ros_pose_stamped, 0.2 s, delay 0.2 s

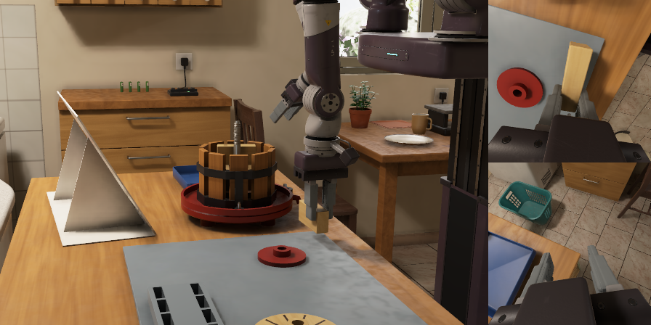R 243 -455 165, 38 -57 -73, -82 -57 1, 54. L 359 216 80, 0 0 -100, -99 -10 0, 25. Base. Camera 782 1371 465, -22 -95 -23, -97 22 1
right_pose: {position: {x: 0.2430, y: -0.4548, z: 0.1652}, orientation: {x: 0.824, y: -0.431, z: 0.325, w: 0.175}}
right_gripper: {position: 0.0540}
left_pose: {position: {x: 0.3590, y: 0.2160, z: 0.0802}, orientation: {x: 0.742, y: -0.670, z: -0.001, w: 0.002}}
left_gripper: {position: 0.0252}
base: {forward: 0.0000, left: 0.0000, turn_left: 0.000}

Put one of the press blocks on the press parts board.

right_pose: {position: {x: 0.2429, y: -0.4549, z: 0.1651}, orientation: {x: 0.824, y: -0.431, z: 0.325, w: 0.175}}
left_pose: {position: {x: 0.3586, y: 0.2177, z: 0.0470}, orientation: {x: 0.737, y: -0.676, z: 0.001, w: 0.001}}
left_gripper: {position: 0.0000}
